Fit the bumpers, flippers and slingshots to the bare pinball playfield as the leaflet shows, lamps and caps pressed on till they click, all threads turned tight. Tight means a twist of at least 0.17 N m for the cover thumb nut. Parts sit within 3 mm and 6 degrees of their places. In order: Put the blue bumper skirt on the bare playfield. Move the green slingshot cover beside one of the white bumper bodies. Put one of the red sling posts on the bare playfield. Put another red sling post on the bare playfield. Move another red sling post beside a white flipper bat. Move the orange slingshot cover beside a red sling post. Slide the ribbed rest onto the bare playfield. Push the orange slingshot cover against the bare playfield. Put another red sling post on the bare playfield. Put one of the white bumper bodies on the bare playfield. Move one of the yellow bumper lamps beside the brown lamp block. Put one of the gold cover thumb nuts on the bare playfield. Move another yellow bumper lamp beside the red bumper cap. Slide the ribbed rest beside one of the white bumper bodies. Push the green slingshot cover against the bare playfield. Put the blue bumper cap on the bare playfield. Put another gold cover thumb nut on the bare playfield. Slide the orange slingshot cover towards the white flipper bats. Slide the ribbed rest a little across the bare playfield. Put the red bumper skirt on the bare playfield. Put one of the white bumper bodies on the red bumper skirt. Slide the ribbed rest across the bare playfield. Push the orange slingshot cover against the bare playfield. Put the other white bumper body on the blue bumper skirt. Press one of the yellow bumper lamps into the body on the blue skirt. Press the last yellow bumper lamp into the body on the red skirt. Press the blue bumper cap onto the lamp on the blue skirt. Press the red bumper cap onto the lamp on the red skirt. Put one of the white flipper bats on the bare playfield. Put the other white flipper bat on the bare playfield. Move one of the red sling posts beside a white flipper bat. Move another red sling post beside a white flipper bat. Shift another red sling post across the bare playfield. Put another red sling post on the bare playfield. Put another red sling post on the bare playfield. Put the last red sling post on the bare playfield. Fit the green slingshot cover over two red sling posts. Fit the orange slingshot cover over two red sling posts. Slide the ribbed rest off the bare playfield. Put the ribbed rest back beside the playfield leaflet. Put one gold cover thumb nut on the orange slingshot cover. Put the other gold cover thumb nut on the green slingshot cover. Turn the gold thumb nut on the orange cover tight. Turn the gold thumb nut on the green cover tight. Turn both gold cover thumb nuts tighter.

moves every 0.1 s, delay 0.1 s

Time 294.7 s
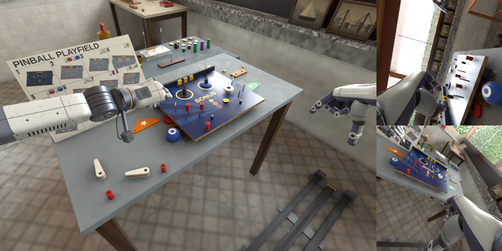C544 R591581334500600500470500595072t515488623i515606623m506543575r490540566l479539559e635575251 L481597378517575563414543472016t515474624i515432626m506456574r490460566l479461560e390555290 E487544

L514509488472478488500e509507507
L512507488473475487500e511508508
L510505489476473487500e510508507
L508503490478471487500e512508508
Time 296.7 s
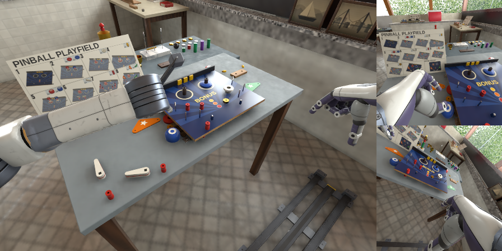C544 R591581334500600500470500595072t515488623i515606623m506543575r490540566l479539559e635575251 L482589365537582544575501434016t515474624i515432626m506456574r490460566l479461560e407568299 E487544

L498498499
L499498500500498499500
hold
L500500500
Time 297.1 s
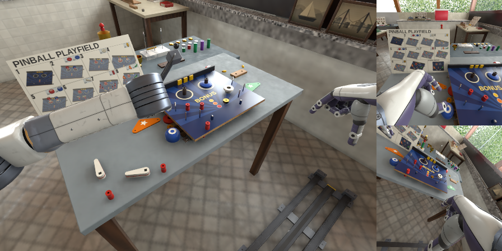C544 R591581334500600500470500595072t515488623i515606623m506543575r490540566l479539559e635575251 L481588365537581546578500438016t515474624i515432626m506456574r490460566l479461560e408569299 E487544

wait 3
L500508500t500505500i500496500
L500517500t500517500i500484500
L500534500t500519500i500481500
L500546500e498522493
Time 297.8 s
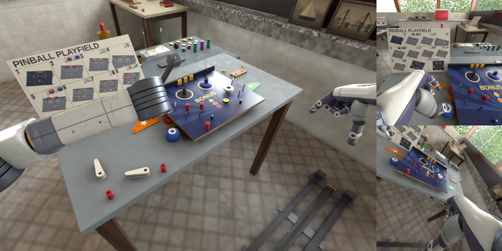C544 R591581334500600500470500595072t515488623i515606623m506543575r490540566l479539559e635575251 L481595365537581546578500438036t515488625i515418626m506456574r490460566l479461560e407572298 E487544

L500555500e498523492
L500553500
L500543500
L500528500
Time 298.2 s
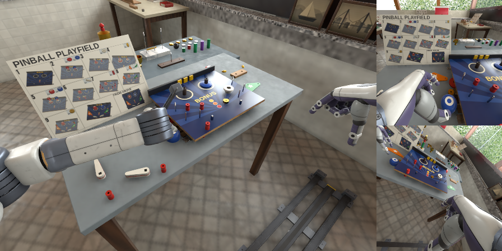C544 R591581334500600500470500595072t515488623i515606623m506543575r490540566l479539559e635575251 L481615365537581546578500438045t515494624i515412626m506456574r490460566l479461560e407582295 E487544

L500514500
hold
hold
hold
